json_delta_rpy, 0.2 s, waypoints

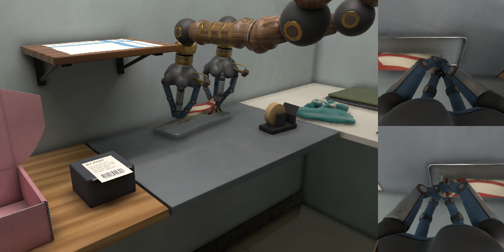R 731 -85 74, 16 3 -99, 57 81 12, 2, tips 0 -10 179, 14 -2 177, 0 12 179, -12 3 180. L 697 126 74, 17 3 -99, -80 58 -12, 0, tips 0 8 183, 12 2 181, -2 -10 184, -10 0 184. Base. Camera -232 771 432, 75 -56 -34, -60 -80 -1

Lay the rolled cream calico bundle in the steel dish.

{"right": {"position": {"x": 1.7, "y": -0.1, "z": -21.6}, "rotation": {"roll": 0.2, "pitch": -0.6, "yaw": 0.2}, "grip": 0.00, "thumb": {"thumb_x": 0.0, "thumb_y": 23.8, "thumb_z": -15.7}, "index": {"index_x": -27.3, "index_y": 1.4, "index_z": -18.8}, "middle": {"middle_x": -0.4, "middle_y": -33.2, "middle_z": -24.1}, "ring": {"ring_x": 35.0, "ring_y": -2.4, "ring_z": -25.2}}, "left": {"position": {"x": 0.6, "y": -0.6, "z": -21.7}, "rotation": {"roll": 0.1, "pitch": -0.4, "yaw": 0.1}, "thumb": {"thumb_x": 0.0, "thumb_y": -31.3, "thumb_z": -18.8}, "index": {"index_x": -36.5, "index_y": -2.1, "index_z": -27.1}, "middle": {"middle_x": 1.6, "middle_y": 44.1, "middle_z": -28.6}, "ring": {"ring_x": 43.5, "ring_y": -0.2, "ring_z": -28.8}}}
